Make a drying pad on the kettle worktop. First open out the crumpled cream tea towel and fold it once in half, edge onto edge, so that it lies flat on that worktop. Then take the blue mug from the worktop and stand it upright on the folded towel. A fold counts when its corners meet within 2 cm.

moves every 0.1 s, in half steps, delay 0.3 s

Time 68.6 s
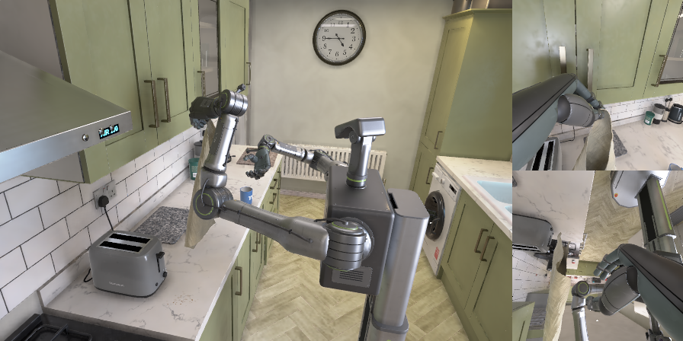C522 R491631588451467419529581449048t518522648i525589649m504588649r485589644l467591630e590652657 L452568548490569572592534480000t520443647i526434651m503443648r485443645l467440630e470620479

R496500494450500488500 L504476554494498494500
R496502494450500488500 L504476554494498496500
R496506494450500488500 L504478550496498496500
R496510494450498488500 L504480544496498496500
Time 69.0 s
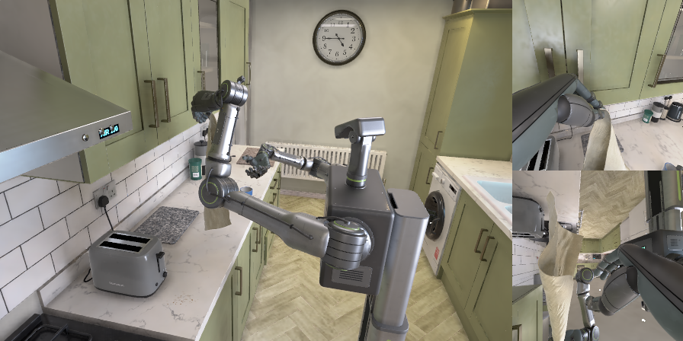C522 R490630588448452429533565432048t518522648i525589649m504588649r485589644l467591630e590660655 L453565556492571570593531480000t520443647i527434651m503443648r485443645l467440630e473615483

R496512492452498488500 L504482536498498496500
R496514490452498490500 L503484526498498498500
R499516488452496490500 L503490514
R499518488450496490500
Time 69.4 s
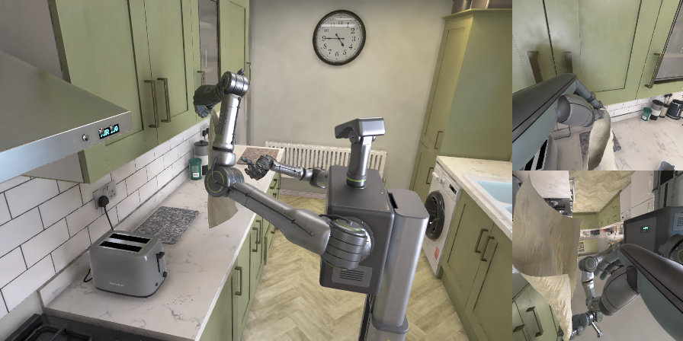C522 R489631588445438445537541417048t518522648i525589649m504588649r485589644l467591630e590674650 L453562565494573568594527479000t520443647i527434651m503443648r485443645l467440630e477608488

R499518486450496490500
R499520484450496490500
R501520482450494492500 L502498496
R503520480450492494500
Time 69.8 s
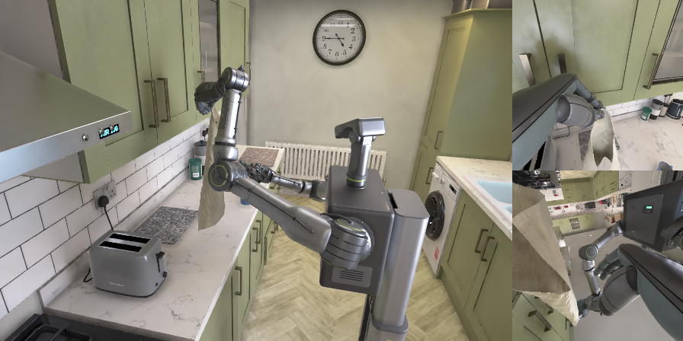C522 R488633588441428463541514410048t518522648i525589649m504588649r485589644l467591630e590690641 L453560569494574567594526480000t520443647i527434651m503443648r485443645l467440630e479604490

R503518478452492494500
R503518478452492494500
R505516474452492496500
R505516472452492496500
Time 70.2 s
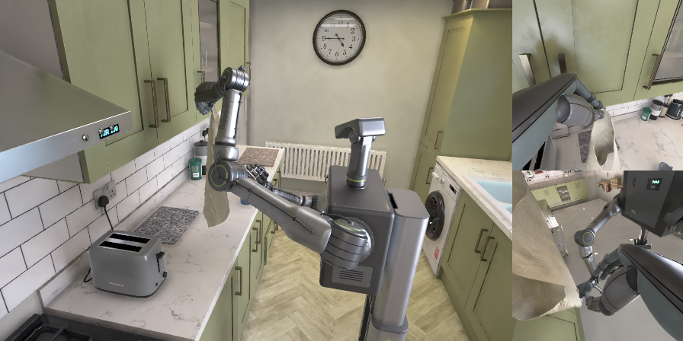C522 R487636587438423482543486411048t518522648i525589649m504588649r485589644l467591630e589706628 L453560569494574567594526480000t520443647i527434651m503443648r485443645l467440630e479604490

R507512472454492498500
R507510474458494498500
R505504482472496501500
hold
